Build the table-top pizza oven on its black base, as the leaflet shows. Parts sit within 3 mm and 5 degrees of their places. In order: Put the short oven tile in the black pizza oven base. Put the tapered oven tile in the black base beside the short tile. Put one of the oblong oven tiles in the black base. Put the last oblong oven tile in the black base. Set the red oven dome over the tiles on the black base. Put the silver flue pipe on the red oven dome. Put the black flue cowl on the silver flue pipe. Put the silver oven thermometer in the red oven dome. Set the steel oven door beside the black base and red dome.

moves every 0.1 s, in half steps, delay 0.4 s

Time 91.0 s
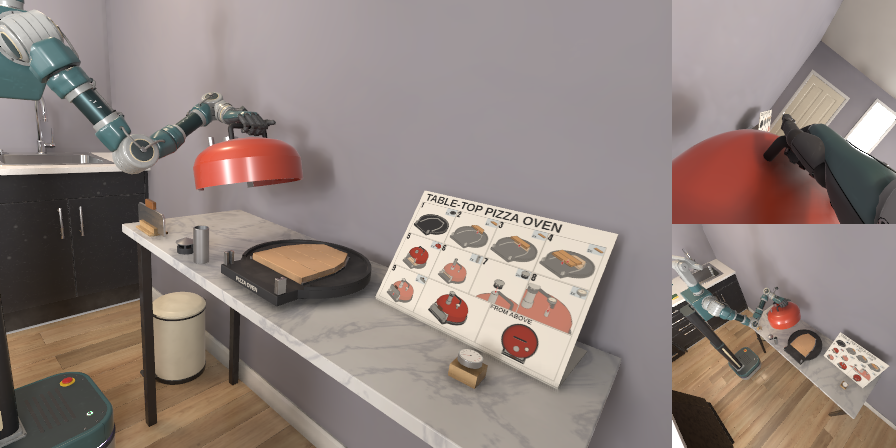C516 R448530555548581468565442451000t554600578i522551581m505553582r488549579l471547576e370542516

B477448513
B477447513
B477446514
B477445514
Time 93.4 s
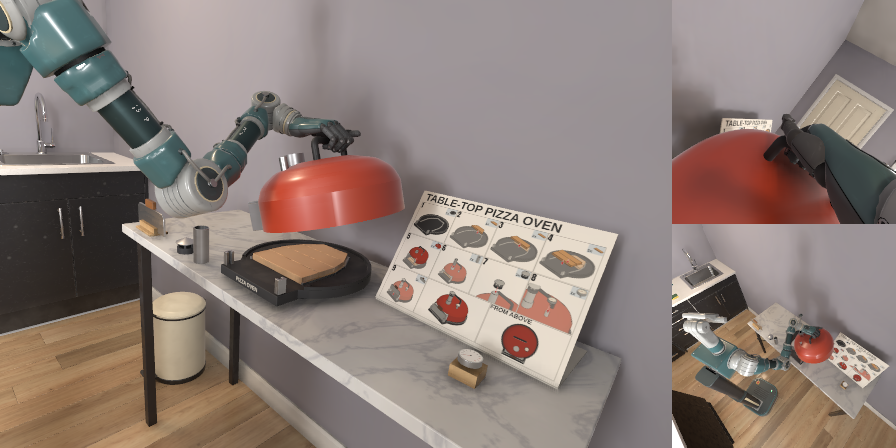C516 R511530473555581480575442468000t554600578i522551581m505553582r488549579l471547576e444542418

R492490500497500503500 B490478505
B492481505
B493484504
B495488503
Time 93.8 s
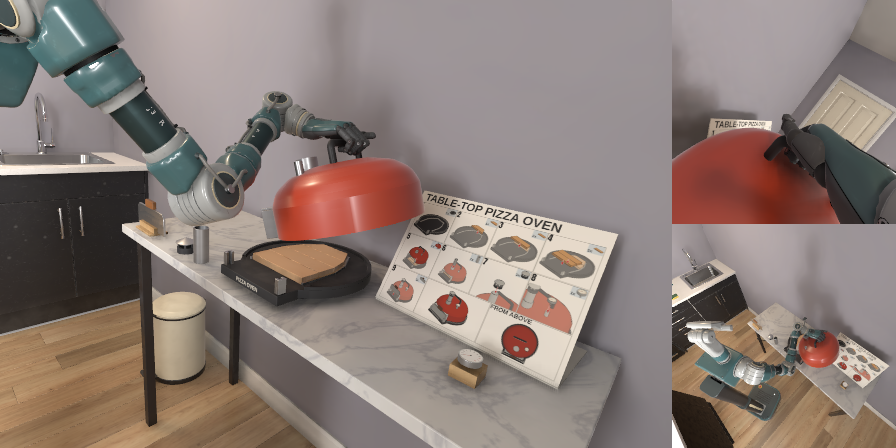C516 R519530466555581481576442470000t554600578i522551581m505553582r488549579l471547576e453542409

B496491502
B498495502
hold
hold
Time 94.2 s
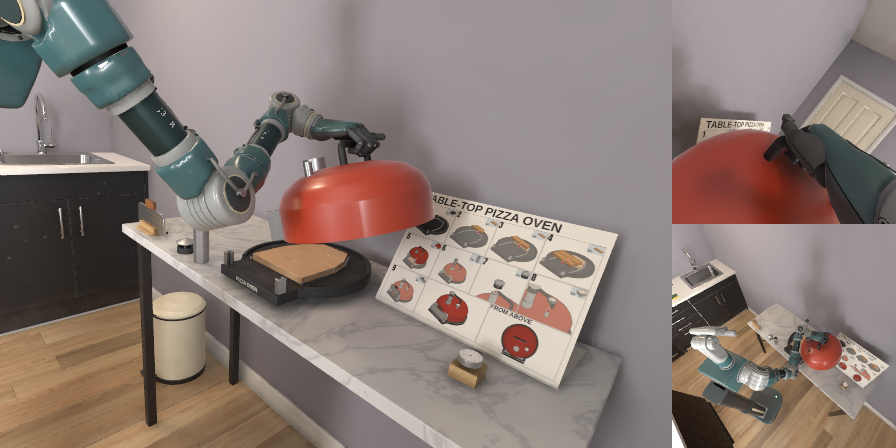C516 R523530462555581481576442471000t554600578i522551581m505553582r488549579l471547576e457542405

hold
hold
hold
R490492501500496503500
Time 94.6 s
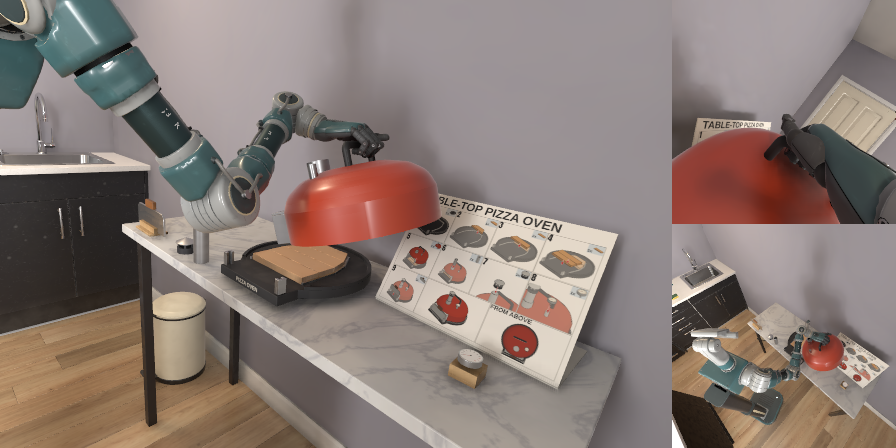C516 R524530461555581482576442471000t554600578i522551581m505553582r488549579l471547576e458542404

R486494508499492501500e486508503
R482496513497488503500e477512503
R477496517497484503500r500500499e479512501
R473496521499480501500
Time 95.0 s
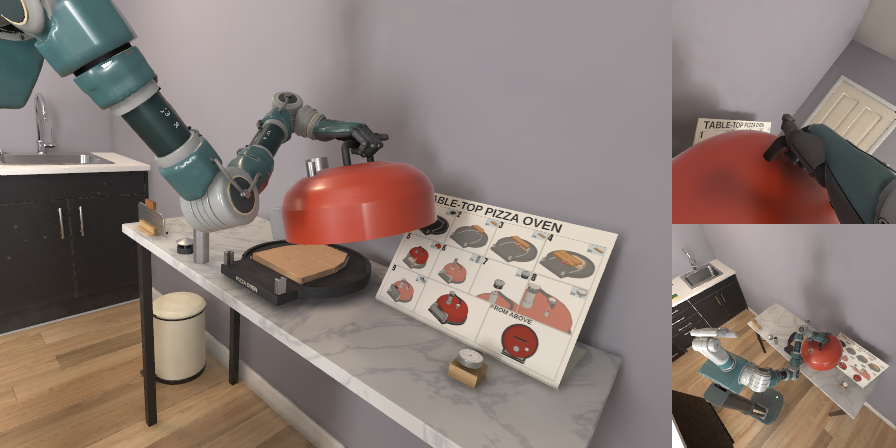C516 R524530461555581482576442471000t554600578i522551581m505553582r488549579l471547575e458542404

R470500524500476503500i500500498
R467500530500472503500
R463502534499468501500
R460504537499464501500
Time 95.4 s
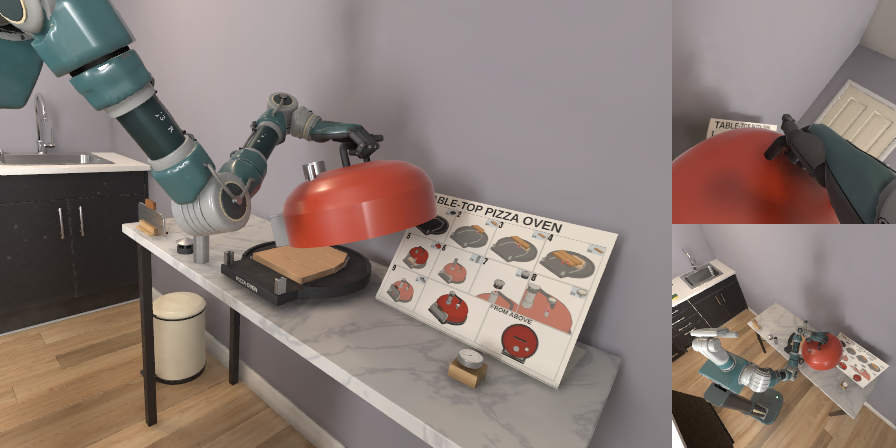C516 R521531465557581488579442480000t554600578i522551581m505553582r488549579l471547576e454545403

R460504537499464501500
R463502537499464501500i500500499
R463504537497462503500e508502475
R462504538499462501500e511500475
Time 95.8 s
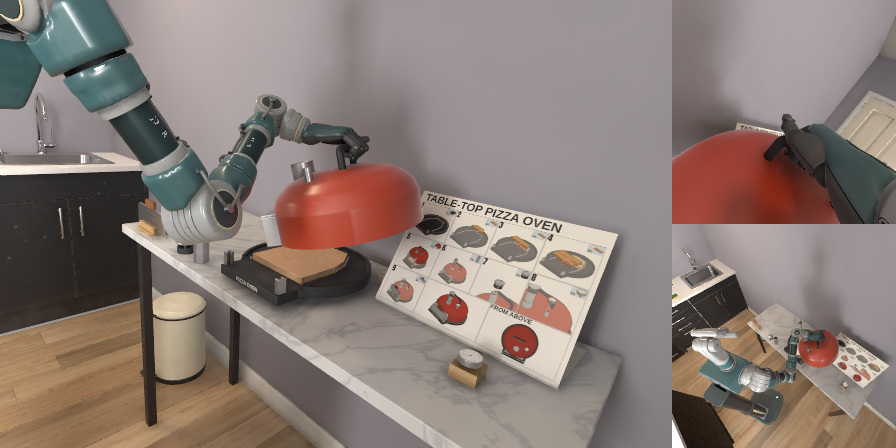C516 R516533471558581499581442494000t554600578i522551581m505553582r488549579l471547575e452547400

R460504537499464501500t501500500e511500477
R460502537500464503500e513500482
R462502538499464501500e517498483
R463502537499464501500e520494483
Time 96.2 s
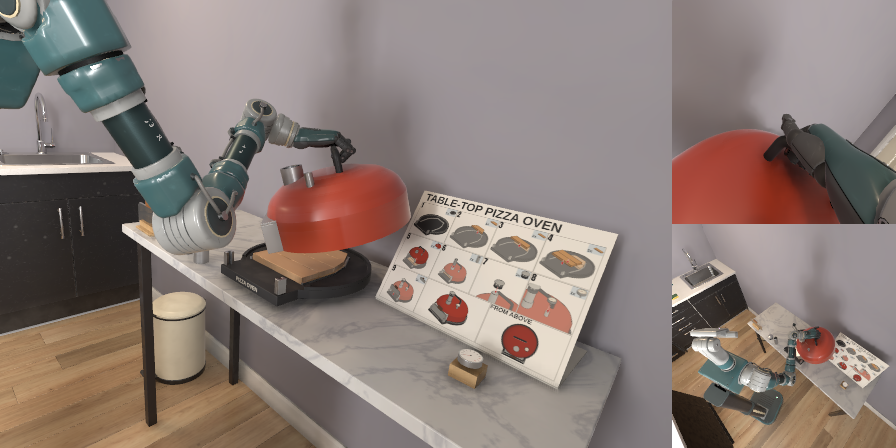C516 R509536480556581515580442517000t554600578i522551581m505553582r488549579l471547575e452549394

R463502537499464501500t501499500e521492484
R463502537499464501500e524490487
R465504535497464500500e527488490
R467504533497468500500e528486492
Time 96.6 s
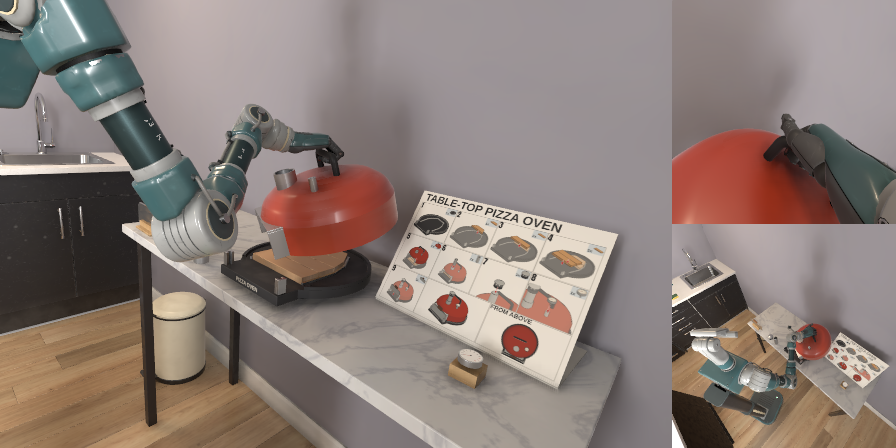C516 R500539491549581532571442540000t555600578i522551581m505553582r488549579l471547576e454549388

R472506528499472501500e525486494
R479518521499478501500e517492494
R483532514497484500500e507498493
R489534506e501500493
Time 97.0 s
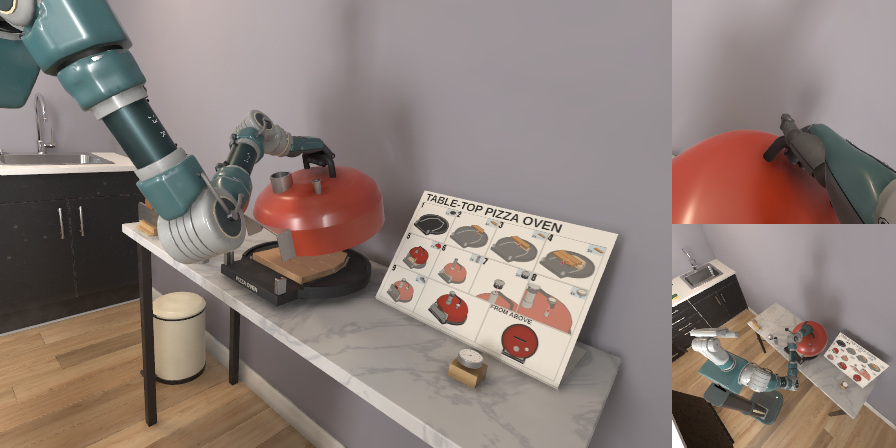C516 R493542500539581544558442557000t556599578i522551581m505553582r488549579l471547576e459547386

R493526499e497502494
R494514497e497502497
R494506497497500497500
hold
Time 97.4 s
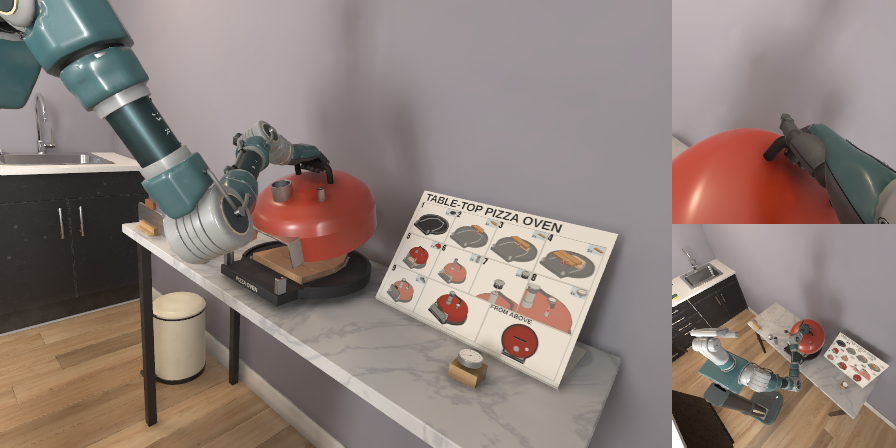C516 R489549505531581549549442565000t556599578i522550581m505553582r488549579l471547576e459547384

R496494496
R497492497496500499500
hold
R494492497
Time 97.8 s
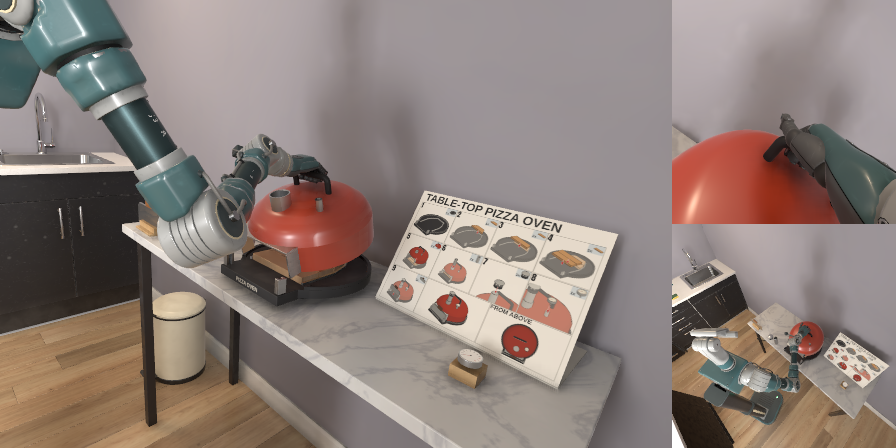C516 R489554505532581549549442565000t556599578i522551581m505553582r488549579l471547576e458548383

R492502494497500497500
R487514493
R486518492496500499500
R490514493
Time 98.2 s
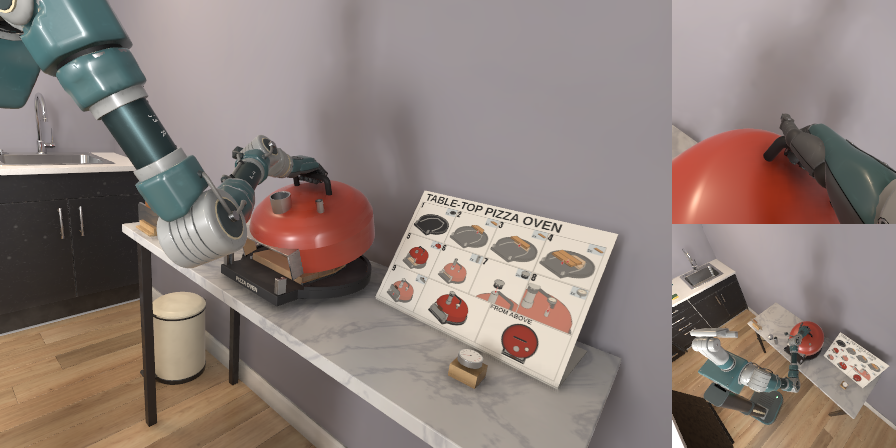C516 R489554505532581549549442565000t556599578i522551581m505553582r488549579l471547576e458548383

R499514499
R507514507
R510512513
R511512514
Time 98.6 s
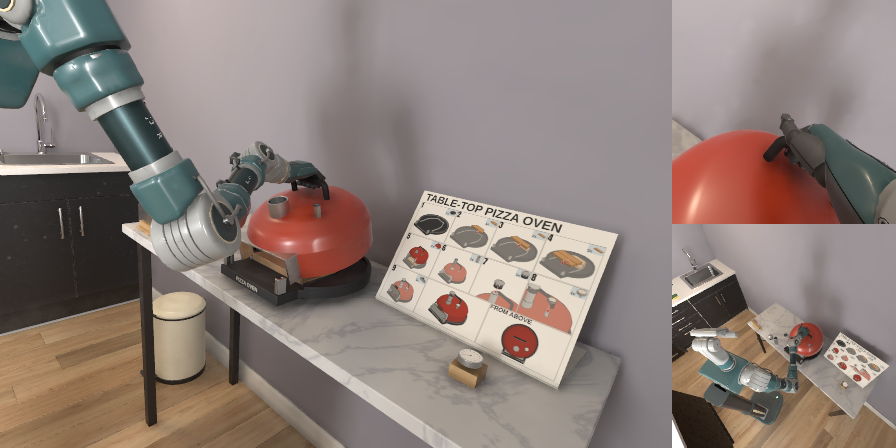C516 R488558504532581548548442565000t556599578i522550581m505553582r488549579l471547575e455550382

R510512513e504496516
R508512508t501500501e504496516
R507512507e504496513
R507510507e506494514
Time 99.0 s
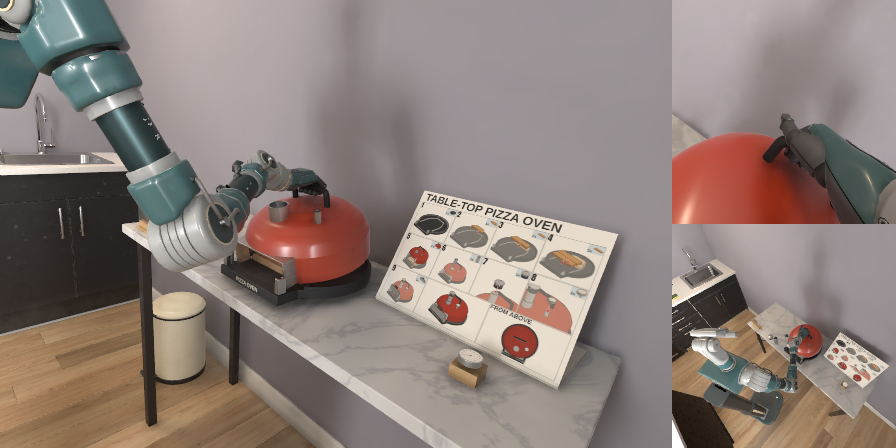C516 R490563506532581548548442566000t556599578i522551581m505553582r488549578l471547575e455550384

R501502504e504496510
Re506496506
hold
hold
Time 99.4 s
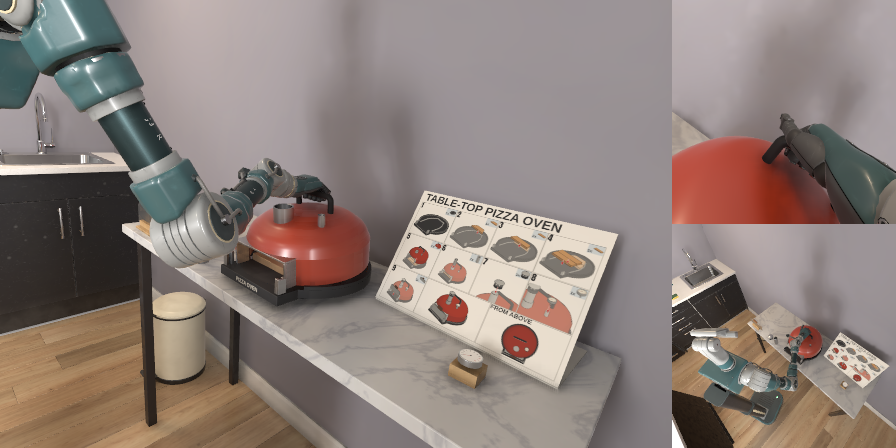C516 R492567509532581548548442566000t557599578i522551581m505553582r488549578l471547575e454550386

hold
hold
R497492500
hold
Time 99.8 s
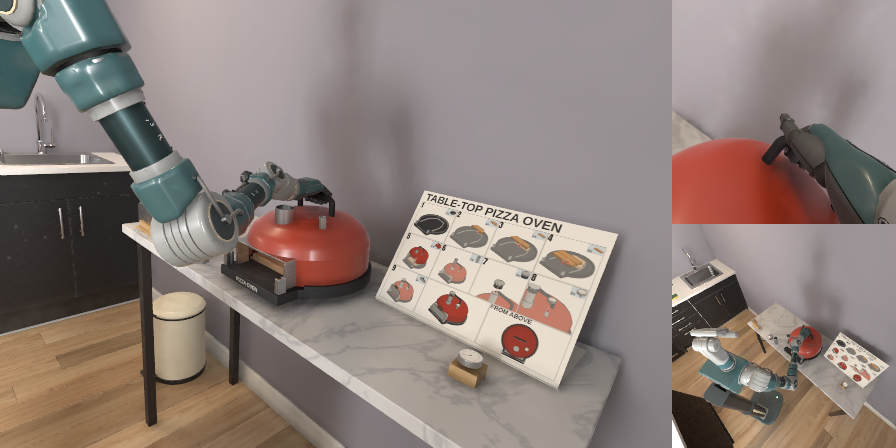C516 R493568509532581548548442566000t558599579i522551581m505553582r488549578l471547575e454550387

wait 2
R496494499499502499500
R494496500
R496500501496502499500
R499500501
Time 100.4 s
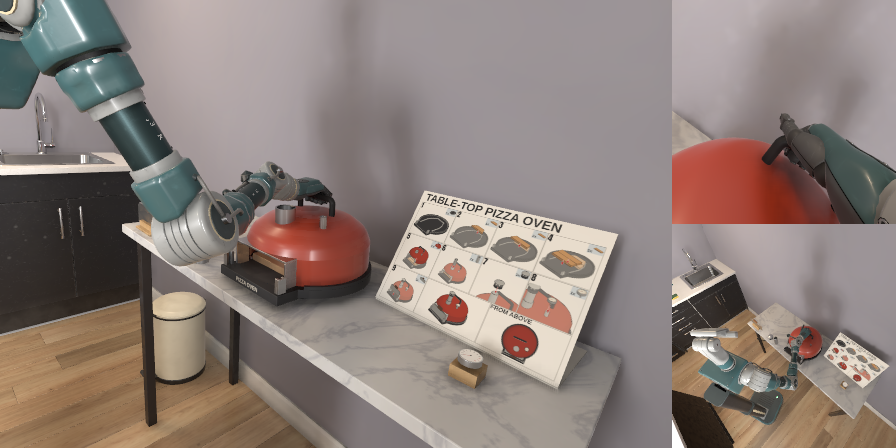C516 R493569510532581548548442566000t558599579i522551581m505553582r488549578l471547575e454549387

R501500501
R500500500e504496507
R497498500e503496506
R496496499e503496506
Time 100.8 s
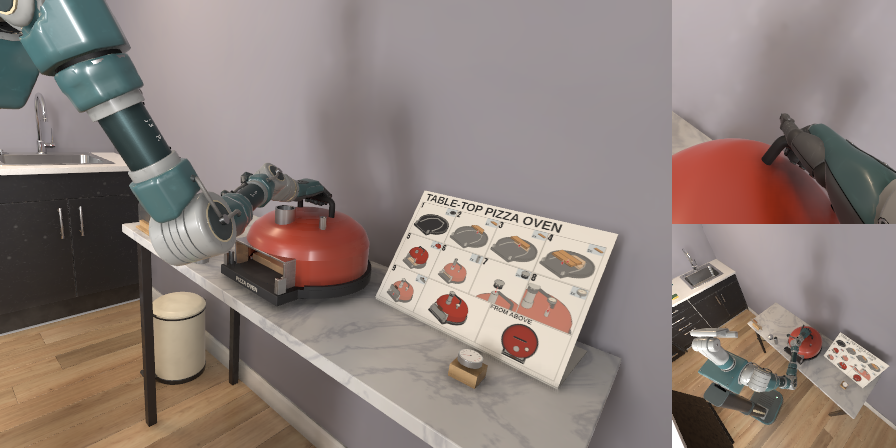C516 R494570511533581548549442565000t558599579i522551581m505553582r488549578l471547575e453550389

Re504498504
Re506498503
Re506496503
Re504496501
